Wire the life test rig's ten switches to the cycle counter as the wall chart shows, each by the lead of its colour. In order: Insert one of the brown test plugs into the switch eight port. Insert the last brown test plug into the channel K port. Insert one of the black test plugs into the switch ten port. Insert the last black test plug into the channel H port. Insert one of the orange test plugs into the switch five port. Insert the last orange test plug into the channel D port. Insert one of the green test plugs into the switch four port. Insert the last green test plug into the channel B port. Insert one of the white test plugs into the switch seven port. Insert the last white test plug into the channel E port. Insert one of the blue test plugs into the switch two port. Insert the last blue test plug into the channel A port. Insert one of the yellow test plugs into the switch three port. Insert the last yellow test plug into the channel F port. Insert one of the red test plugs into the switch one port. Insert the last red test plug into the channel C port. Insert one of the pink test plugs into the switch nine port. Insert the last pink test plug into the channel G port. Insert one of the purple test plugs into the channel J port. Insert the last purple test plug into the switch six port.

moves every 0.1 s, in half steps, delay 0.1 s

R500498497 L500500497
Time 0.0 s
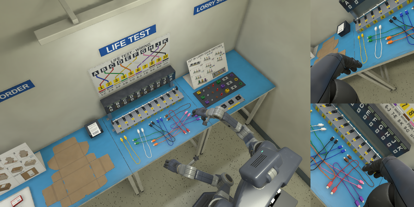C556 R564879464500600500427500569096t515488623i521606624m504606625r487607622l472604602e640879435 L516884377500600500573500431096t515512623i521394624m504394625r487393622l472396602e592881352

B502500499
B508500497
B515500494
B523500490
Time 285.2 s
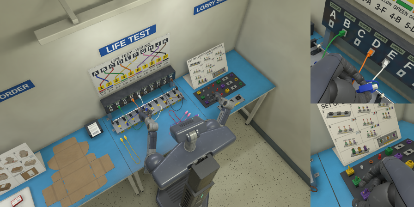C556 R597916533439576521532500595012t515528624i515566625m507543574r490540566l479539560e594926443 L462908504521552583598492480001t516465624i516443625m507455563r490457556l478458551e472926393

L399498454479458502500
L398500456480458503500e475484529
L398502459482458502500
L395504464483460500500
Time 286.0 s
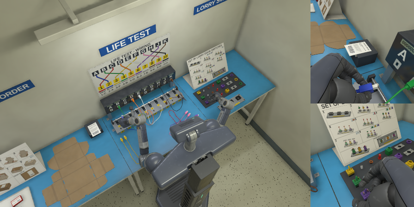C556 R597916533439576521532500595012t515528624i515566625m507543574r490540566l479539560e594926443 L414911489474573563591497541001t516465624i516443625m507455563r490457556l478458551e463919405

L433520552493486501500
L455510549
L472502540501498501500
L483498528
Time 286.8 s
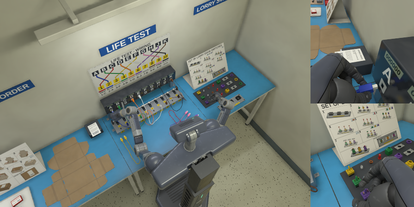C556 R597916533439576521532500595012t515528624i515566625m507543574r490540566l479539560e594926443 L396916504466576556586500552001t516465624i516443625m507455563r490457556l478458551e457906419

hold
L499498501493494493500
L497498506486488489500
L499498507484488487500
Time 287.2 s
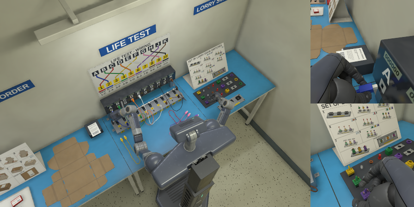C556 R597916533439576521532500595012t515528624i515566625m507543574r490540566l479539560e594926443 L395916504467579552584499554001t516465624i516443625m507455563r490457556l478458551e456904421

L500498506484488487500
L499496504487492490500
L499496501494496494500
L499498499
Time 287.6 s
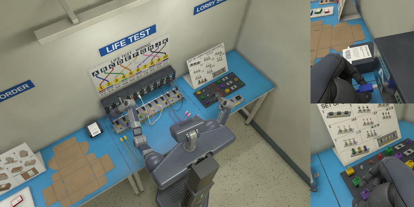C556 R597916533439576521532500595012t515528624i515566625m507543574r490540566l479539560e594926443 L395916506470586541580499561001t516465624i516443625m507455563r490457556l478458551e456894429

hold
L499498499500500500500
hold
L500498497
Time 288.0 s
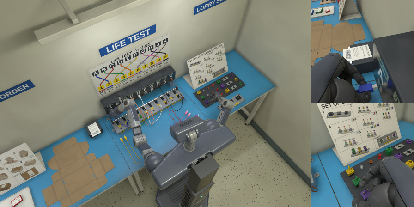C556 R597916533439576521532500595012t515528624i515566625m507543574r490540566l479539560e594926443 L395916506470587540579499561001t516465624i516443625m507455563r490457556l478458551e456893430

hold
L497500497
L496500501500498500500
L494498506
L496498507500498500500
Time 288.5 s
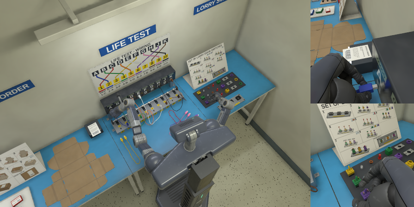C556 R597916533439576521532500595012t515528624i515566625m507543574r490540566l479539560e594926443 L395916507470587540579499562001t516465624i516443625m507455563r490457556l478458551e456892430

hold
hold
hold
L497496506500496500500
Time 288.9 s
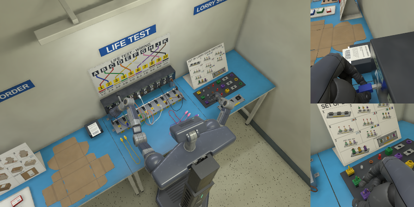C556 R597916533439576521532500595012t515528624i515566625m507543574r490540566l479539560e594926443 L394916507470587539578499562001t515465624i516443626m507455563r490457556l478458551e456890432

L496496510500494500500
hold
hold
L499496501503500500500t505482494
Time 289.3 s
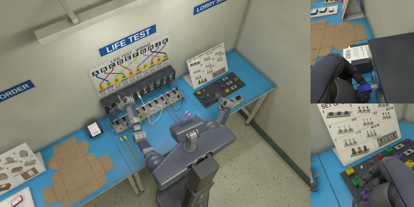C556 R597916533439576521532500595012t515528624i515566625m507543574r490540566l479539560e594926443 L394916509469587538576499565001t513464624i516442626m507455563r490457556l478458551e456886434

hold
hold
L500498497509504506500
L500498494513506510500
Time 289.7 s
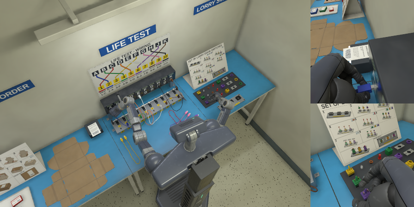C556 R597916533439576521532500595012t515528624i515566625m507543574r490540566l479539560e594926443 L394916509468586539576498565000t513464624i516442626m507455563r490457556l478458551e456886434

L500498494514504511500
L501496496516502510500
L500496497511500506500
L500496497
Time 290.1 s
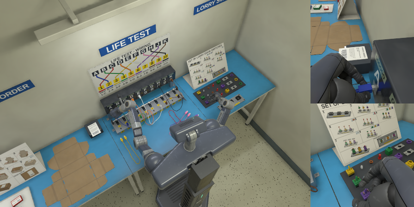C556 R597916533439576521532500595012t515528624i515566625m507543574r490540566l479539560e594926443 L394916508464580549578497563001t514464624i516442626m507455563r490457556l478458551e456895428

Lt505482494
hold
L500496500t506479492i504522491
L500496506501492501500t507469486i506531484
L502494513501484501500t508467484i507533482
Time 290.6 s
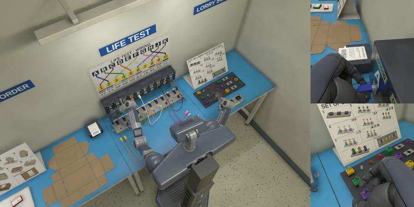C556 R597916533439576521532500595012t515528624i515566625m507543574r490540566l479539560e594926443 L394916508463579549577497564000t514464624i516442626m507455563r490457556l478458551e456896428

L500492520501482501500
L499492521501484501500
L497492523501490501500
L496492524503494500500t507469485
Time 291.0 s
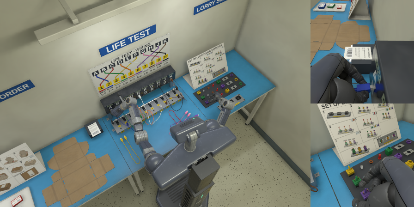C556 R597916533439576521532500595012t515528624i515566625m507543574r490540566l479539560e594926443 L394916510457579542568498574000t511461623i516441626m507455563r490457556l478458551e458886434

L496494518
L499496513t509472486
L500496511t511474488
hold
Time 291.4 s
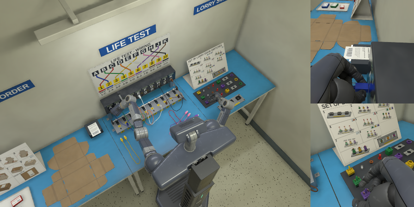C556 R597916533439576521532500595012t515528624i515566625m507543574r490540566l479539560e594926443 L393916511456579541565497576000t508458622i515439626m507455563r490457556l478458551e459879438

hold
L500498506501514501500t509480492i505529488
L499498499501524501500t503493498i502510497
L497498494503526500500t500501500i500499500
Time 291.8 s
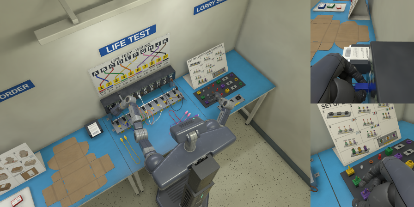C556 R597916533439576521532500595012t515528624i515566625m507543574r490540566l479539560e594926443 L393916511458579544570497572000t509459622i516439627m507455563r490457556l478458551e458882436

L496500490503524500500t499502500i499498500
L498500490501516501500t500503499i499498499
Lt500503499i499497499
Lt504509501i500495499m500501505r500502504l501502502
